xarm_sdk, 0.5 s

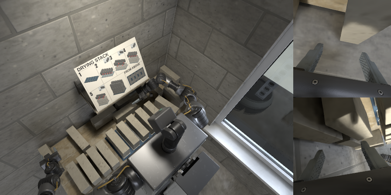R 570 -215 837, 30 75 -60, -93 37 0, 73. L 600 469 829, 84 -5 -54, 5 100 0, 74. Base. Camera -63 297 2068, 38 -41 -83, -67 -74 5
right.set_servo_cartesian([569.8, -214.5, 836.8, -179.7, 53.3, -111.3])
right.set_gripper_position(564)
left.set_servo_cartesian([599.6, 468.8, 829.1, -179.5, 57.4, 177.4])
left.set_gripper_position(571)
base.move(0.0, 0.0, 0.0)

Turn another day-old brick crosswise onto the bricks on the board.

right.set_servo_cartesian([557.9, -138.9, 825.6, -180.1, 56.7, -93.6])
left.set_servo_cartesian([602.8, 487.1, 828.3, -179.4, 57.3, 180.3])
